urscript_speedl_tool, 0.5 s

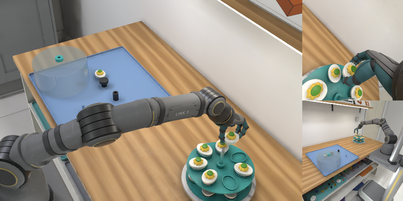R 243 879 887, -1 100 0, 88 0 47, 44, tips 12 10 105, 20 67 105, 5 67 105. Base. Camera 1021, 0 64 77, 100 0 0

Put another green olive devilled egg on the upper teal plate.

speedl(in_tool([-0.038, 0.015, 0.047, 0.00, 0.00, 0.00]), a=5)
rq_move(126)
set_thumb([0.000, 0.000, 0.000])
set_index([0.000, 0.000, 0.000])
set_middle([0.000, 0.000, 0.000])
set_base([0.000, 0.000, 0.000])
